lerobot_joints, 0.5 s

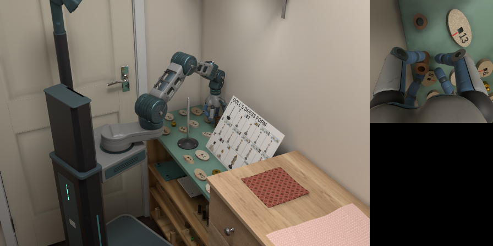R joints 29 -31 48 79 0 53 -113, 675 -61 54, 0 0 -100, -42 91 0, 36, tips 0 -31 158, 23 0 157, 0 23 157, -33 0 159. Torso joints 558. Base. Camera -1000 -1467 1300, 62 60 -50, 70 -71 0
{"j1.pos": 29.0, "j2.pos": -31.4, "j3.pos": 47.9, "j4.pos": 79.1, "j5.pos": 0.0, "j6.pos": 52.9, "j7.pos": -112.7, "grip.pos": 22, "thumb_x.pos": 0.0, "thumb_y.pos": -31.4, "thumb_z.pos": 157.7, "index_x.pos": 23.5, "index_y.pos": 0.0, "index_z.pos": 156.5, "middle_x.pos": 0.0, "middle_y.pos": 23.4, "middle_z.pos": 156.6, "ring_x.pos": -33.4, "ring_y.pos": 0.0, "ring_z.pos": 158.5, "t1.pos": 558.1, "forward.pos": 0.0, "left.pos": 0.0, "turn_left.pos": 0.0}

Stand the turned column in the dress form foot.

{"j1.pos": 30.2, "j2.pos": -33.1, "j3.pos": 36.4, "j4.pos": 84.2, "j5.pos": 0.0, "j6.pos": 59.3, "j7.pos": -111.8, "grip.pos": 8, "thumb_x.pos": 0.0, "thumb_y.pos": -19.7, "thumb_z.pos": 153.0, "index_x.pos": 14.9, "index_y.pos": 0.0, "index_z.pos": 151.2, "middle_x.pos": 0.0, "middle_y.pos": 15.2, "middle_z.pos": 151.6, "ring_x.pos": -14.9, "ring_y.pos": 0.0, "ring_z.pos": 150.8, "t1.pos": 558.1, "forward.pos": 0.0, "left.pos": 0.0, "turn_left.pos": 0.0}
